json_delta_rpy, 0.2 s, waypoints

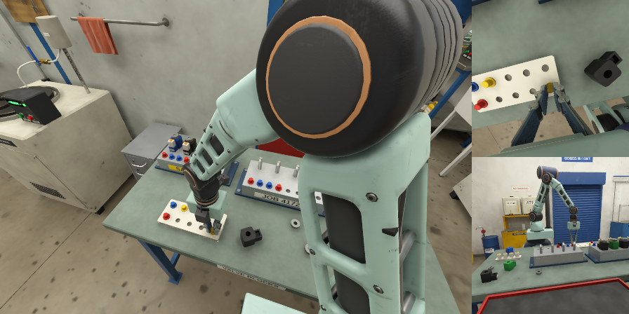R 255 315 39, 0 0 -100, 1 -100 0, 14. Base. Head 17 44. Camera -1 159 640, 69 21 -69, 29 -96 0

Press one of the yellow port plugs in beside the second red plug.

{"arm": {"position": {"x": 2.9, "y": -9.6, "z": 40.0}, "rotation": {"roll": 0.2, "pitch": -0.1, "yaw": -0.5}, "grip": 0.05}, "base": {"forward": 0.2, "left": 0.1, "turn_left": 0.0}}
